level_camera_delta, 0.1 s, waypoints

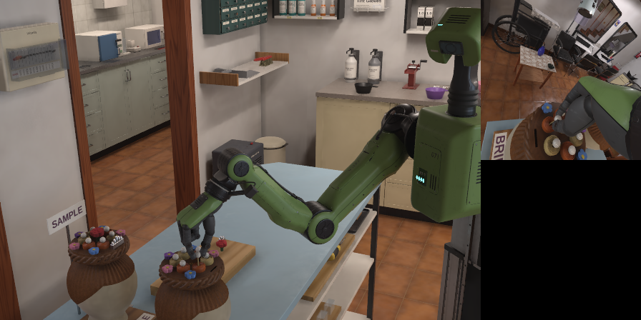R -117 638 1177, -4 100 1, -88 -3 -47, 3, tips 15 33 125, 17 56 126, 6 45 62, -11 43 56. Base. Camera 1734, -1 33 94, 100 3 0

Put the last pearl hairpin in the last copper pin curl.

R500507500500500500497t504512496i501489496m500500500r500499500 B500500500
